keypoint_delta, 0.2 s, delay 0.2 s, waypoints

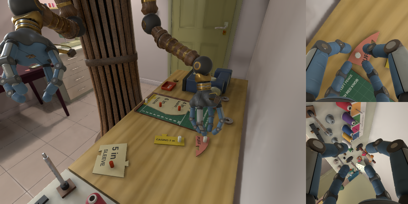R -318 182 350, 24 67 -70, -1 -72 -69, 60, tips 0 -40 179, 39 0 179, 0 39 179, -39 0 179. L 217 485 498, 6 88 -47, -62 -34 -71, 42, tips 0 31 179, 31 0 179, 0 -31 178, -31 0 179. Base. Camera 557, -3 55 84, 100 5 0

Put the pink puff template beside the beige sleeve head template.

R499500500501503503502496497t500500500i500500500m500500500r500500500 L499509499503501504498498498t500498500i497500500m500502501r503500500 B500500500
